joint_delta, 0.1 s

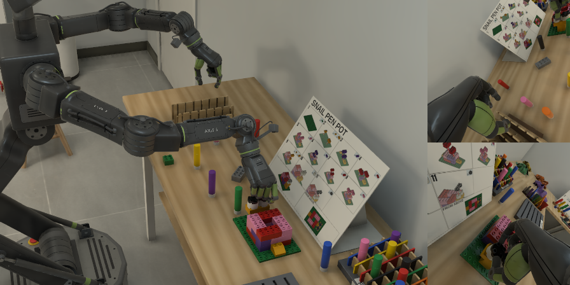R joints 75 49 -77 55 45 -82 88, 587 -537 84, 0 2 -100, 21 -98 -2, 16, tips 17 25 107, 18 66 109, 7 45 62, -10 43 56, -22 41 51. L joints 90 13 -79 73 72 -66 24, 590 -48 221, -1 0 -100, -79 61 1, 27, tips 15 -18 124, 15 -75 125, 6 -44 74, -10 -40 66, -21 -39 59. Torso joints 370. Base. Camera -18 -1749 1143, 29 79 -54, 94 -34 2

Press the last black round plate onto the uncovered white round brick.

R508504503508500489496505t500495501i500504500m500500500r500500499l501500500 L500501500502500500501500t500500500i500500500m500500500r500500500l501501500
